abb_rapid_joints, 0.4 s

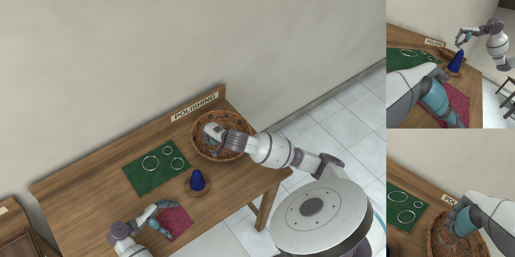R joints 50 37 -33 120 14 -85 50, 717 -192 160, 22 0 -98, 97 -14 22, 0, tips 21 50 152, 31 64 154, 6 65 154. L joints 34 22 -5 86 92 -94 -17, 573 150 20, -59 -61 -54, -67 74 -10, 119, tips 23 14 152, 30 -130 154, 6 -130 154. Torso joints 504. Base. Camera -5 421 1619, 46 -34 -82, -63 -78 -4
T_ROB_R: MoveAbsJ [49.7,37.4,-33.4,119.8,13.9,-85.2,50.4], vmax, fine, tool0;
T_ROB_R: g_MoveTo 0.0;
T_ROB_R: Set_thumb [21.3,50.1,152.4];
T_ROB_R: Set_index [31.4,64.0,154.1];
T_ROB_R: Set_middle [6.2,64.6,153.7];
T_ROB_L: MoveAbsJ [34.1,22.1,-5.2,86.5,91.7,-93.9,-17.2], vmax, fine, tool0;
T_ROB_L: g_MoveTo 119.0;
T_ROB_L: Set_thumb [23.0,14.1,151.9];
T_ROB_L: Set_index [29.9,-129.6,153.6];
T_ROB_L: Set_middle [6.5,-130.2,154.2];
Set_torso [504.5];
Set_base [0.0,0.0,0.0];

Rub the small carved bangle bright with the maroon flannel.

T_ROB_R: MoveAbsJ [47.7,37.3,-36.2,131.6,10.7,-85.0,49.1], vmax, fine, tool0;
T_ROB_R: Set_thumb [26.2,83.6,136.2];
T_ROB_R: Set_index [28.5,41.9,143.4];
T_ROB_R: Set_middle [6.8,54.7,148.5];
T_ROB_L: MoveAbsJ [34.1,22.1,-5.3,86.2,91.4,-93.8,-17.4], vmax, fine, tool0;
T_ROB_L: Set_thumb [16.7,13.0,151.9];
T_ROB_L: Set_index [29.9,-129.5,153.6];
T_ROB_L: Set_middle [2.6,-131.2,155.2];
Set_base [0.0,-0.2,0.0];
